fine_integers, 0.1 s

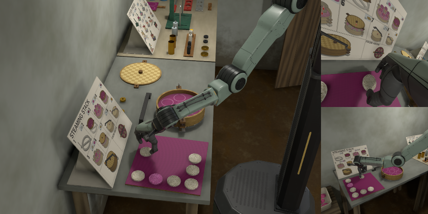R 582 429 42, 0 0 -100, 81 -59 0, 40, tips 19 15 141, 19 97 143, 8 52 90, -13 48 80. Base. Camera 175 1644 1214, 22 -77 -60, -96 -27 0
58244,42948,4194,27971,14259,-75,4015,1933,1537,14145,1938,9705,14260,794,5219,8974,-1345,4825,7956,0,0,0

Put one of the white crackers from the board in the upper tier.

58234,42933,3881,27980,14275,-62,3998,1922,1528,14142,1930,9670,14258,793,5198,8981,-1343,4820,7993,4,-1,-3
